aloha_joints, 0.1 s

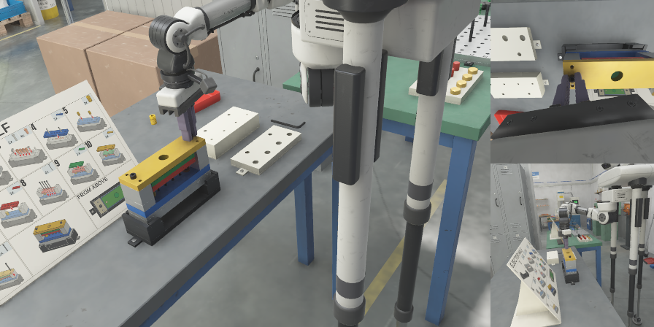R joints 57 101 -84 137 -78 86 69, 554 72 161, 0 -1 -100, -20 98 -1, 11. Torso joints 669. Base. Camera -157 702 698, 55 -62 -56, -79 -61 -10
[0.995, 1.767, -1.465, 2.399, -1.363, 1.502, 1.201, 0.10, 0.669, 0.000, 0.000, 0.000]

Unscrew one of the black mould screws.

[0.995, 1.718, -1.445, 2.405, -1.384, 1.547, 0.653, 0.00, 0.669, 0.000, 0.000, 0.000]
